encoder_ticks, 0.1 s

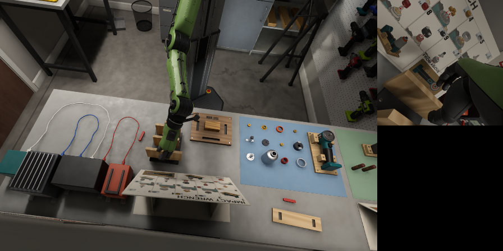R joints 30 36 50 -56 18, 536 -598 135, -22 -28 -93, 80 -60 -1, 52, tips 15 12 125, 24 80 126, 6 80 125, -10 40 66. Torso joints 926. Base. Camera 828 -716 940, -37 29 -88, 50 86 7
2389,2461,2618,1408,2250,52,15,12,125,24,80,126,6,80,125,-10,40,66,926,0,0,2048

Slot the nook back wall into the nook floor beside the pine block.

2399,2451,2562,1460,2250,44,15,16,125,24,75,126,6,75,125,-10,40,67,926,0,0,2048
